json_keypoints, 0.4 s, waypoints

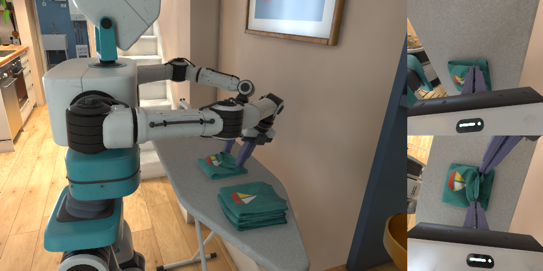R 495 93 923, -29 24 -93, 94 27 -22, 4. L 477 205 924, -33 -22 -92, 92 13 -36, 3. Base. Camera 156 -852 1434, 19 91 -38, 98 -20 2
{"right": {"points": [529.9, 63.2, 1034.1, 484.4, 89.4, 925.6, 506.5, 95.7, 920.4]}, "left": {"points": [516.6, 231.6, 1034.3, 487.4, 206.8, 920.0, 465.9, 203.8, 928.5]}, "base": [0.0, 0.0, 0.000]}

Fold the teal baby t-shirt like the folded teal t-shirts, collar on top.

{"right": {"points": [533.8, 62.0, 1024.1, 489.4, 89.3, 915.5, 510.0, 95.2, 910.8]}, "left": {"points": [526.2, 232.4, 1022.2, 492.8, 207.3, 908.9, 469.4, 204.3, 919.4]}}
